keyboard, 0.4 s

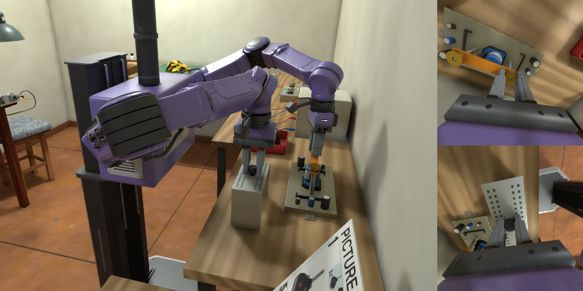R 90 388 729, 0 100 0, -97 0 26, 23. L 290 403 886, 0 100 0, 5 0 100, 24. Base. Camera 1329, 1 41 91, 100 -1 0

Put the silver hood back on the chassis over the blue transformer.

R> x10 L> z18
